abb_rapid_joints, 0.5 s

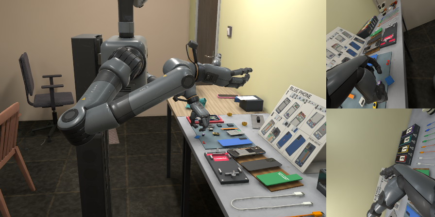R joints -36 50 43 143 -98 31 -72, 433 -251 432, 61 77 17, 76 -51 -42, 96, tips 17 -13 122, 29 106 123, 6 107 125, -18 107 121. L joints -3 56 -39 137 32 -55 10, 387 120 42, -1 0 -100, -66 75 0, 16, tips 18 -24 108, 26 -69 109, 6 -44 75, -13 -40 67. Torso joints 729. Base. Camera 160 -1278 610, 3 95 -31, 100 -3 1
T_ROB_R: MoveAbsJ [-36.0,49.8,43.0,142.9,-98.2,31.4,-71.7], vmax, fine, tool0;
T_ROB_R: g_MoveTo 96.0;
T_ROB_R: Set_thumb [16.8,-12.7,121.9];
T_ROB_R: Set_index [29.1,106.0,123.5];
T_ROB_R: Set_middle [5.6,107.0,124.6];
T_ROB_R: Set_ring [-18.0,106.8,121.1];
T_ROB_L: MoveAbsJ [-3.1,56.0,-38.9,137.2,32.0,-55.1,10.1], vmax, fine, tool0;
T_ROB_L: g_MoveTo 16.3;
T_ROB_L: Set_thumb [17.6,-23.8,107.5];
T_ROB_L: Set_index [26.0,-69.0,108.8];
T_ROB_L: Set_middle [5.6,-44.1,74.8];
T_ROB_L: Set_ring [-13.1,-40.4,66.8];
Set_torso [728.9];
Set_base [0.0,0.0,0.0];

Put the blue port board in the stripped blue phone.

T_ROB_R: MoveAbsJ [-36.0,49.8,43.0,142.9,-98.2,31.4,-71.8], vmax, fine, tool0;
T_ROB_L: MoveAbsJ [-11.3,51.8,-34.9,133.9,32.0,-46.2,16.1], vmax, fine, tool0;
T_ROB_L: g_MoveTo 16.5;
T_ROB_L: Set_thumb [17.7,-23.7,107.4];
T_ROB_L: Set_index [25.9,-69.1,108.8];
T_ROB_L: Set_middle [5.6,-44.2,74.1];
T_ROB_L: Set_ring [-13.2,-40.4,66.9];
